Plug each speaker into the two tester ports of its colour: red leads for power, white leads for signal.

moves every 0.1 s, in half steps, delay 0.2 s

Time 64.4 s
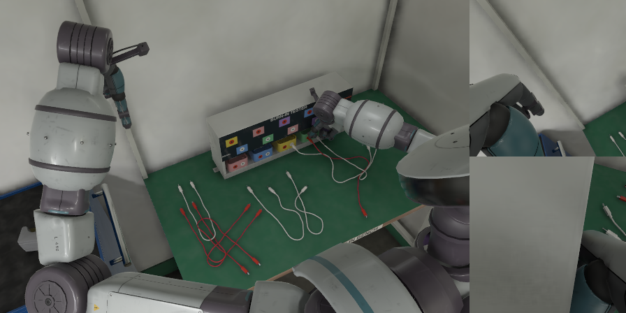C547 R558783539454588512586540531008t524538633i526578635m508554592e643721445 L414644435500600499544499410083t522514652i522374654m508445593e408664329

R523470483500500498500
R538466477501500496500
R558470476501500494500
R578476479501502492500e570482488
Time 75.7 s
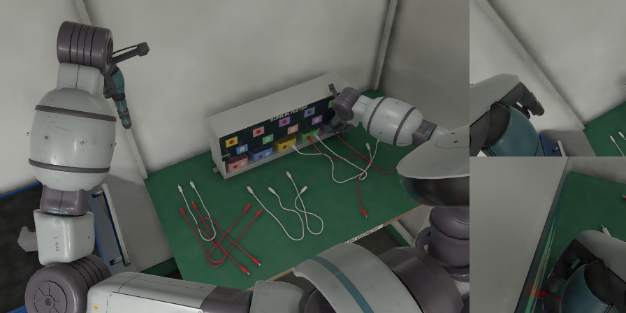C547 R575784546453587516585540533000t524546632i528569635m509555579e654719443 L414644435500600499544499410083t522514652i522374654m508445593e408664329

R499500504t501507497i501493496
R497498510t499500500i499500500
R494498513t500499500
Rt501499500i499501500
R497502504498500500500t501499500i499501500
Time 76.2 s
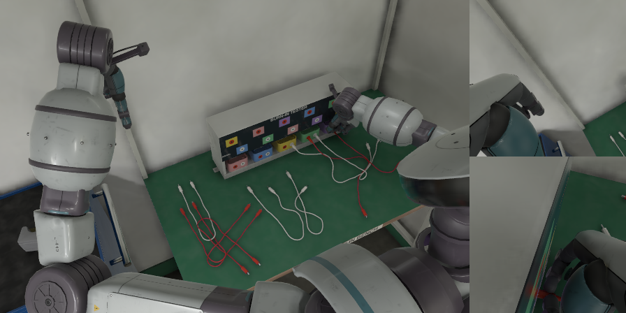C547 R575784546453587516585540533000t523545633i529569635m509555579e653719443 L414644435500600499544499410083t522514652i522374654m508445593e408664329

R498500500t500498500i499502500
Rt500494501i499507500m500500501
Rt501493500i499509499m500499507
Rt501496500m500498509
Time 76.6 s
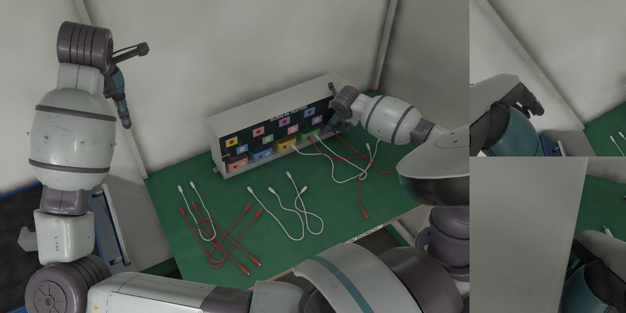C547 R574784548453587515585541532000t523544633i528571636m509555579e652718444 L414644435500600499544499410083t522514652i522374654m508445593e408664329

Ri499502500m500499509
R502500498m500500507
Rm500501505
R503500496i500499500
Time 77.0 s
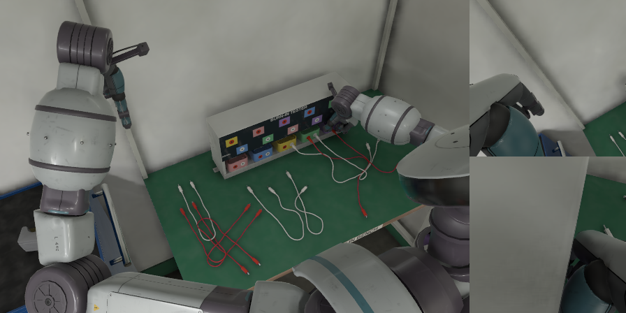C547 R574784548453587515585541533008t524538633i527579635m509554588e652718444 L414644435500600499544499410083t522514652i522374654m508445593e408664329

R503498496
R503496494
R503494496
R507488495
